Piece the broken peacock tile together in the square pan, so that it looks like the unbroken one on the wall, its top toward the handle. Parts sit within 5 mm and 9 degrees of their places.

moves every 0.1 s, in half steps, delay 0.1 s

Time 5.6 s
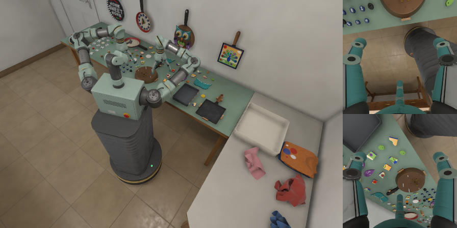C553 R487719528500600500403500523142t500418647i571541647m429541647e544680493 L413712544500600500597500477142t500582647i571459647m429459647e345669534

R499498498 L499498498
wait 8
R503498498
R514496501501502497500
R530496507503506493500
R552494516507514489500
R570494523511520484500
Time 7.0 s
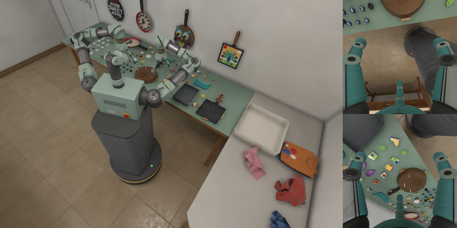C553 R489719529502600500403501524142t500418647i571541647m429541647e545679492 L413712544500600500597500477142t500582647i571459647m429459647e345669534

R592494528514526477500
R608492535515528475500
R623492540518530472500
R632490544521530473500
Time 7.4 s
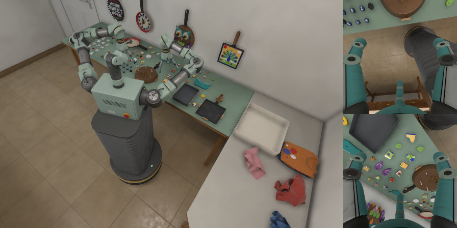C553 R505718534514599507408510539142t500418647i571541647m429541647e549675486 L413712544500600500597500477142t500582647i571459647m429459647e345669534

R637490545522532475500
R640490546525530476500
R640492546525530476500
R640492546527528475500
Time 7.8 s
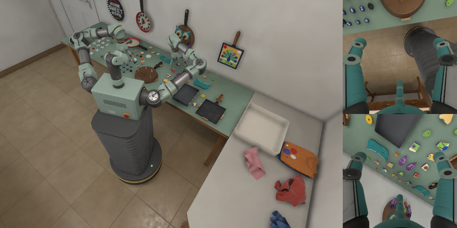C553 R530716543531594515420517557142t500418647i571541647m429541647e553673479 L413712544500600500597500477142t500582647i571459647m429459647e345669534

R637492545528528476500e512508486
R637492545528528476500e509504488
R638490547530526477500e506504491
R638490547531526479500e503508498
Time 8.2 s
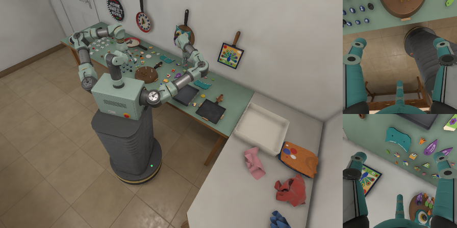C553 R559715553550584523436517575142t500418647i571541647m429541647e557675474 L413712544500600500597500477142t500582647i571459647m429459647e345669534

R638492547534524479500e504514502
R637492548534524479500e498518513
R630492545536522478500e499528517
R619494542537520480500e497534523
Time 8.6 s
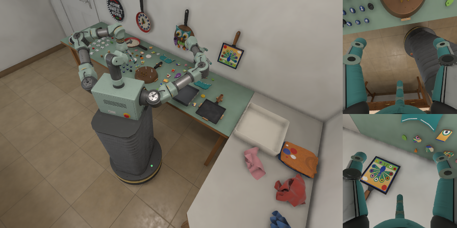C553 R582714561562573529449509585142t500418647i571541647m429541647e558676474 L413712544500600500597500477142t500582647i571459647m429459647e345669534

R604494537534518482500e496540524 L498498497
R587494532530516484500
R564496524523510488500
R545496517516506492500
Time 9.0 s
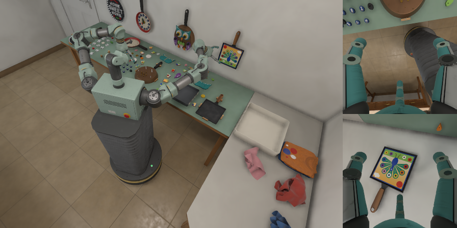C553 R603713568573559534460497592142t500418647i571541647m429541647e557682477 L413712544500600500597500477142t500582647i571459647m429459647e345669534

R524496509510502497500
hold
R497496499502500499500
hold
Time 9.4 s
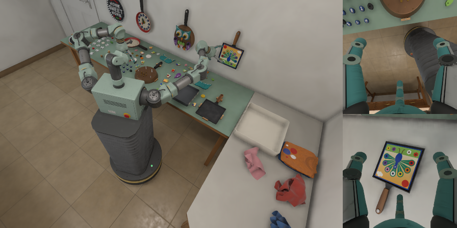C553 R610713571576554536463491592142t500418647i571541647m429541647e557685479 L413712544500600500597500477142t500582647i571459647m429459647e345669534

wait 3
R496496498
R493494497
R493492497
hold
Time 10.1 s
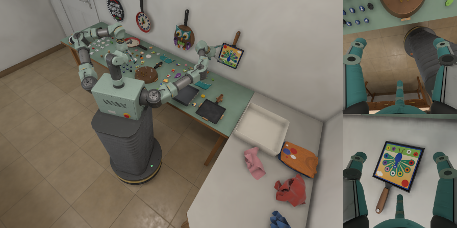C553 R610712571576554536463491592142t500418647i571541647m429541647e557685479 L413712544500600500597500477142t500582647i571459647m429459647e345669534

hold
hold
R496498486499500503500 L487500510500492500500t500494500i495503500m505503500
R494500471497500507500 L477504521500482500500t500488500i489506500m511506500
R494502452491500512500 L465508535499462503500t500489500i490506500m510506500
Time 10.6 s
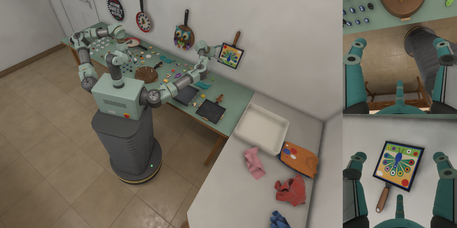C553 R609712571576554536463491592142t500418647i571541647m429541647e557685479 L413712545500600500598500478142t500581647i570460647m430460647e345669534

R494502440488500519500 L458510542499446505500t500495501i493504502m507504502
R496504428484500524500 L454512547500428507500t500503500i499501500m501501500
R496506416483500529500 L455512549500418507500t500501499i500500499m500500499
R493508404482500532500 L455514549500412507500t500499499i500500499m500500499
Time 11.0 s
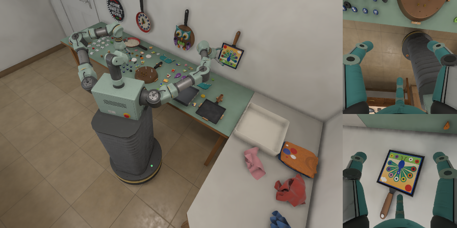C553 R609714561570564532463493593142t500418647i571541647m429541647e561683471 L406714552497600499600503508123t500572647i560466648m440466648e342671533

R491508393480502533500 L455512549501412509500t500496500i496502500m504502500
R493510385479500534500 L455512549503410510500t500485502i482510502m518510502
R493512380479500534500 L455512549504410511500t500499500i501500500m499500500
R494514378479500534500 L455514549504410511500i505497499m495497499
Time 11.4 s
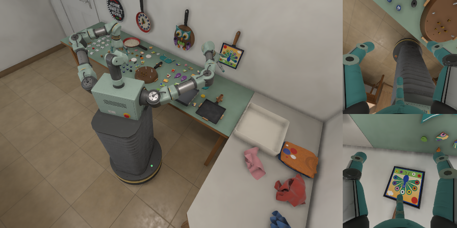C553 R608716542556580523465497593142t500418647i571541647m429541647e566681459 L398717561494600496580507560112t500567647i555468648m445468648e340673533

R491514377479500534500 L455512549504412511500
R491512377477500535500 L455512549506412510500
R492512379478500537500e510498443 L455512549507412512500e508518509
R492512379478502537500 L454512547508412514500
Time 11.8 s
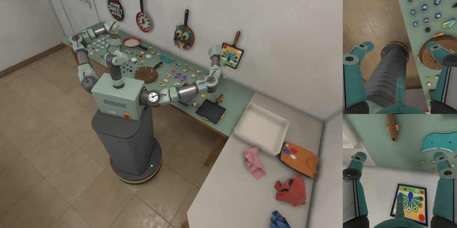C553 R606720517534593510464503593142t500418647i571541647m429541647e570682443 L389720571489599494528509595121t500569647i559466647m441466647e340675534

R494512378479502534500 L454512547508412514500
R493514380479500534500 L455512549511412514500
R494514386479500534500 L455514549511412514500e522504510
R493512396480500533500 L455514549511414514500e526496508
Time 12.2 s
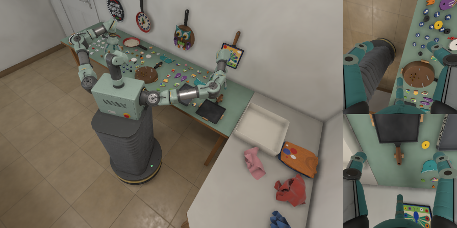C553 R605723495513599498463507593142t500418647i571541647m429541647e572684432 L381722580485598491472504596121t500569647i559466647m441466647e342677535

R494510405479500531500 L453512550513416513500e528498511
R494508420483500529500 L453510550513422513500
R495506430485500525500 L454512547513430513500
R495504445490500518500 L459512541509448511500
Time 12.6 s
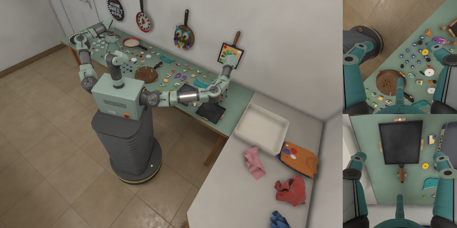C553 R604726480495599487462510592142t500418647i571541647m429541647e572684428 L374725588482598489432495573121t500569647i559466647m441466647e345677537

R496502455491500512500 L466508532507466508500
R495500473 L479504520504484502500
hold
hold
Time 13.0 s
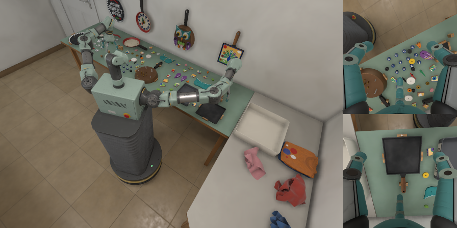C553 R603727472486597482461511591142t500418647i571541647m429541647e572684426 L368727595479597489416488553121t500569647i559466647m441466647e349678538

L498498497500500500500
hold
R495496499
R487494510500494500500
R478494525502488499500
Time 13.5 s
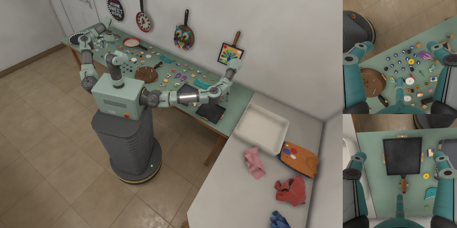C553 R603727472486597482461512591142t500418647i571541647m429541647e572684426 L368727595479597488416488553121t500569647i559466647m441466647e349679539

R466494548503476498500
R454496567503466498500
R439496588503454498500
R428496605506448499500
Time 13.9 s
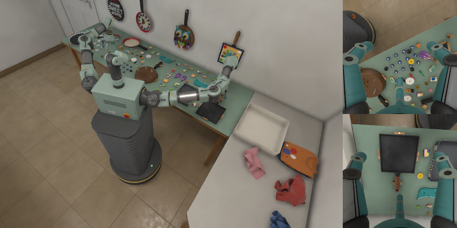C553 R597727481490598481447511584142t500418647i571541647m429541647e571682432 L368727595479597489416488553121t500569647i559466647m441466647e349679539

R420496619506444499500
R415496626504444500500
R413496630502444499500
R414496632502442499500
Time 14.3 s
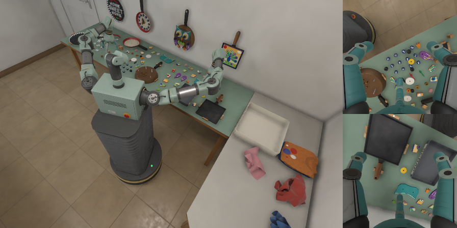C553 R585727500496598481424510564142t500418647i571541647m429541647e569679443 L368727595479597488416488553121t500569647i559466647m441466647e349679539

R414496632502442499500
R413496630499442498500
R414496624499444498500
R422496618497446499500
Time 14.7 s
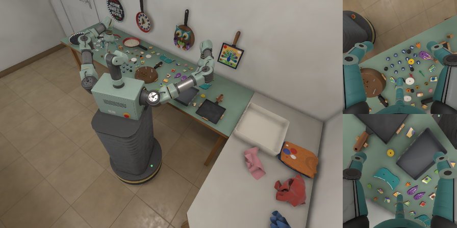C553 R568727527505598480405511528142t500418647i571541647m429541647e559674471 L368727595479597488416488553121t500569647i559466647m441466647e349679538

R433496601497448499500
R442496586497454499500
R457496564499466498500
R467496546499478498500
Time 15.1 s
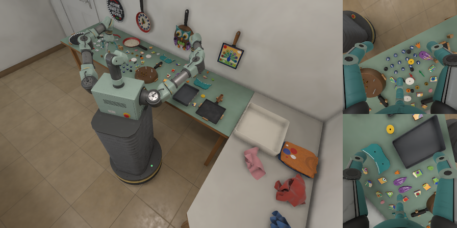C553 R556726546512597481401511497142t500418647i571541647m429541647e546672487 L367727596480597488416489553121t500569647i559466647m441466647e349678538

R481498523
hold
R499498498
hold
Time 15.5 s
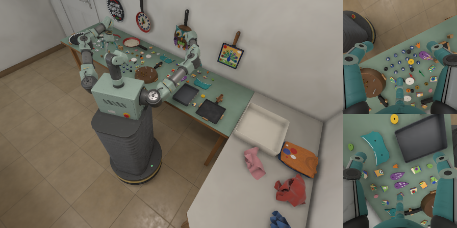C553 R553726551514597481401512490142t500418647i571541647m429541647e543673491 L367727595480597488416489553121t500569647i559466647m441466647e349678538

hold
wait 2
R500498496
R501498495
hold
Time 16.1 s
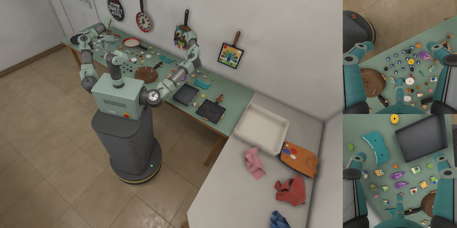C553 R553726551514597481401512491142t500418647i571541647m429541647e543673491 L367727595480597488416489553121t500569647i559466647m441466647e349678538

hold
hold
R504498484 L512506500502502499500t500494500i497502500m503502500
R508500467501500502500 L525514506503504498500t500487500i490506500m510506500
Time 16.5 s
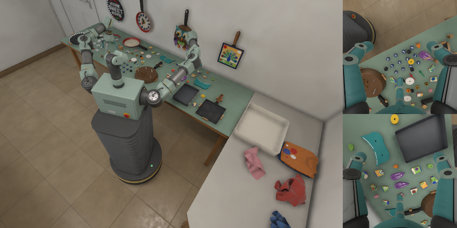C553 R553726551514597481401512491142t500418647i571541647m429541647e543673491 L367727595480597488416489553121t500569647i559466647m441466647e349678538

R515502447504500502500 L543528509506510499500t500488500i490506500m510506500
R520502432505500504500 L557534512508516498500t500492500i490506500m510506500
R526504412508500505500 L570546516510520497500t500496500i490506500m510506500
R529504398509500506500 L579552522511522496500t500497500i490506500m510506500
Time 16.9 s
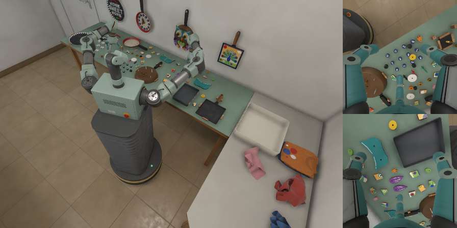C553 R557727540512598484401511491142t500418647i571541647m429541647e554673478 L377733599480598494420487559093t500556647i547473647m453473647e353683541

R534506386509500506500 L584560524511524496500t500495500i490506500m510506500
R534506379507500508500 L587560524512524497500t500493500i490506500m510506500
R536508371507500508500 L587560524512524497500t500492500i496502500m504502500
R536508366509500506500 L587560524512524497500t500489500i495502500m505502500
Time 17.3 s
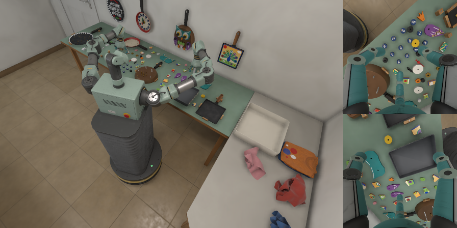C553 R563729521508599489401507491142t500418647i571541647m429541647e564676461 L391743603482598503429485568073t500550647i536479647m464479647e359689543

R537508368509500506500 L585560525514524496500t500498499i496502499m504502499
R536506371509500506500 L585560525515524498500t500491498i485509496m516509496
R533506380507500508500 L584560526513524499500t500495500i499501500m501501500
R530504388506500506500 L580562524514524501500t500490499i491505498m509505498
